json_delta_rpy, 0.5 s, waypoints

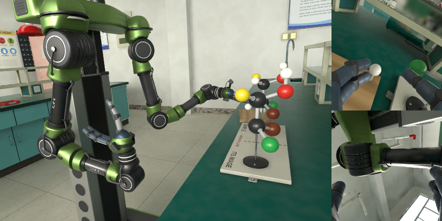R 154 -217 1023, -68 -3 73, -73 -3 -68, 126, tips 0 -75 146, 12 74 147, -12 74 147. L 589 462 963, 95 18 -25, 27 -89 36, 49, tips 0 33 146, 12 -33 147, -12 -32 147. Base. Camera 660 -743 1197, -42 88 -23, 91 42 -7

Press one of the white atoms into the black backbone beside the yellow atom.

{"right": {"position": {"x": -0.1, "y": -0.2, "z": 0.0}, "rotation": {"roll": -0.1, "pitch": -0.2, "yaw": 0.0}}, "left": {"position": {"x": 38.1, "y": 11.2, "z": -27.0}, "rotation": {"roll": 2.6, "pitch": -4.1, "yaw": 6.6}, "thumb": {"thumb_x": 0.0, "thumb_y": 0.7, "thumb_z": 0.1}, "index": {"index_x": 0.0, "index_y": 0.4, "index_z": 0.4}, "middle": {"middle_x": 0.0, "middle_y": -0.7, "middle_z": -0.3}}, "base": {"forward": -0.3, "left": 0.0, "turn_left": 0.0}}
